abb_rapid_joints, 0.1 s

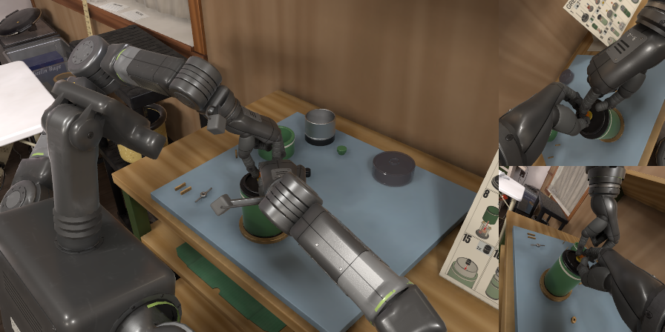R joints 124 58 -85 137 -103 47 -135, 410 -53 135, 25 31 -92, 59 70 40, 0, tips 33 78 95, 29 115 119, 5 40 64, -10 38 59, -22 37 54. L joints 134 30 -86 113 93 -76 58, 437 2 162, 0 0 -100, -86 52 0, 9, tips 15 -34 124, 24 -56 126, 6 -59 125, -10 -43 56, -22 -42 51. Torso joints 149. Base. Camera -84 -587 745, 52 62 -59, 74 -67 -6
T_ROB_R: MoveAbsJ [124.2,57.7,-85.3,137.2,-102.7,47.0,-135.0], vmax, fine, tool0;
T_ROB_R: g_MoveTo 0.0;
T_ROB_R: Set_thumb [32.5,77.8,94.6];
T_ROB_R: Set_index [29.4,114.9,119.4];
T_ROB_R: Set_middle [5.1,40.2,64.2];
T_ROB_R: Set_ring [-9.8,37.7,58.8];
T_ROB_R: Set_little [-21.9,37.4,54.2];
T_ROB_L: MoveAbsJ [134.4,29.6,-86.0,113.2,92.8,-75.6,57.8], vmax, fine, tool0;
T_ROB_L: g_MoveTo 8.8;
T_ROB_L: Set_thumb [15.1,-33.6,124.0];
T_ROB_L: Set_index [23.6,-56.2,125.7];
T_ROB_L: Set_middle [5.9,-58.5,125.3];
T_ROB_L: Set_ring [-10.0,-43.1,56.1];
T_ROB_L: Set_little [-21.8,-41.7,50.5];
Set_torso [149.4];
Set_base [0.0,0.0,0.0];

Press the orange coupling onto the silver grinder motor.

T_ROB_R: MoveAbsJ [123.7,56.8,-86.1,137.2,-103.1,47.9,-135.0], vmax, fine, tool0;
T_ROB_R: Set_thumb [33.0,77.8,94.4];
T_ROB_R: Set_index [27.4,100.5,124.4];
T_ROB_R: Set_middle [5.1,40.2,64.1];
T_ROB_R: Set_ring [-9.9,37.1,59.0];
T_ROB_R: Set_little [-21.6,37.6,54.6];
T_ROB_L: MoveAbsJ [134.3,29.6,-86.0,113.3,92.7,-75.5,57.8], vmax, fine, tool0;
T_ROB_L: g_MoveTo 0.0;
T_ROB_L: Set_thumb [16.4,-47.7,119.6];
T_ROB_L: Set_index [22.1,-48.7,123.2];
T_ROB_L: Set_middle [5.7,-52.4,123.1];
T_ROB_L: Set_ring [-10.2,-43.0,56.0];
T_ROB_L: Set_little [-21.4,-41.7,50.5];
Set_base [0.2,-0.1,0.0];
